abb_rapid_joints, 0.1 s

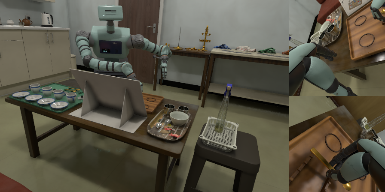R joints 92 5 -64 66 63 -64 34, 559 222 48, -1 -1 -100, 47 88 -1, 6, tips 13 27 104, 18 46 105, 3 46 105. L joints -9 63 41 135 85 -83 48, 450 420 164, 0 0 -100, -100 0 0, 81, tips 13 11 103, 18 -89 104, 3 -89 105. Torso joints 17. Base. Camera 1774 108 497, -92 12 -36, 11 99 6
T_ROB_R: MoveAbsJ [91.8,4.5,-63.8,65.5,63.2,-64.3,34.3], vmax, fine, tool0;
T_ROB_R: g_MoveTo 6.1;
T_ROB_R: Set_thumb [12.5,27.3,104.5];
T_ROB_R: Set_index [17.8,45.6,105.4];
T_ROB_R: Set_middle [3.0,46.4,105.4];
T_ROB_L: MoveAbsJ [-8.8,63.0,40.9,134.9,84.9,-83.2,48.2], vmax, fine, tool0;
T_ROB_L: g_MoveTo 80.6;
T_ROB_L: Set_thumb [12.6,10.7,103.1];
T_ROB_L: Set_index [17.8,-89.3,104.2];
T_ROB_L: Set_middle [3.4,-89.4,105.4];
Set_torso [17.2];
Set_base [0.0,0.0,0.0];

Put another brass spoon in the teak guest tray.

T_ROB_R: MoveAbsJ [92.5,1.7,-63.7,59.8,63.1,-60.9,30.3], vmax, fine, tool0;
T_ROB_R: g_MoveTo 0.0;
T_ROB_R: Set_thumb [12.7,30.9,103.6];
T_ROB_R: Set_index [17.7,43.6,104.8];
T_ROB_R: Set_middle [3.9,45.9,105.5];
T_ROB_L: Set_thumb [12.5,10.1,103.2];
T_ROB_L: Set_index [17.7,-88.7,104.3];
T_ROB_L: Set_middle [3.4,-89.5,105.3];
